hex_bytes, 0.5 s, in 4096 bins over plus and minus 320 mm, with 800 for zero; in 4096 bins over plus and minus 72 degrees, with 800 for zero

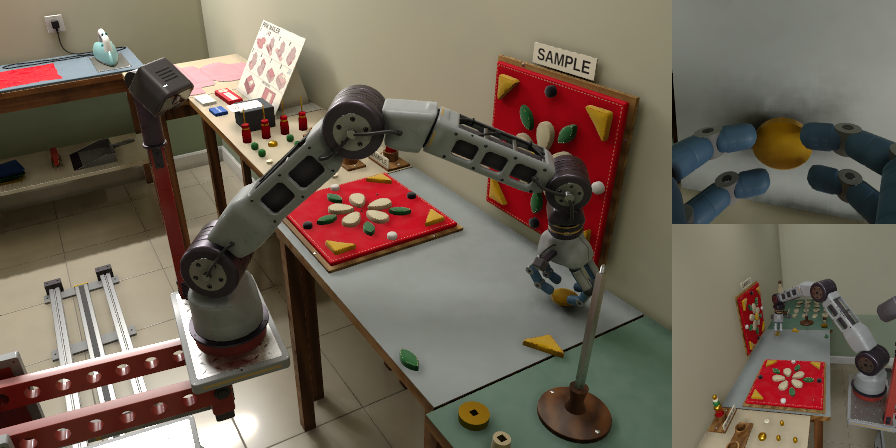R 407 729 965, 13 99 6, -66 4 75, 29, tips 18 -26 130, 18 19 128, -18 25 131, -18 -19 128. Base. Camera 756, -3 50 87, 100 5 0

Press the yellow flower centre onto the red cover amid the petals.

7EE7FA7CC7C68E68019B78007DB80C80085281C80082C80D8007AF81B800800800
